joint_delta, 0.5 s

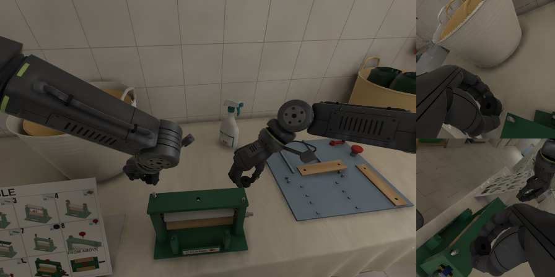R joints 105 53 -107 110 127 -57 -55, 434 -126 270, 0 1 -100, -16 99 1, 22, tips 13 20 104, 20 55 105, 5 55 105, -9 36 47, -18 35 43. L joints 134 14 -136 119 92 -73 142, 461 123 270, 0 0 -100, -62 -78 0, 21, tips 12 -22 104, 20 -57 105, 5 -55 105, -8 -36 47, -18 -35 43. Torso joints 743. Base. Camera 139 -8 660, 77 -6 -63, -7 -100 0

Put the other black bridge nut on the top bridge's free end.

R450448543433552358280485t501513496i499495499m500492496r500500500l500500500 L475431484404660443629485t501488497i499508498m501504498r500500500l501501501 B500500500
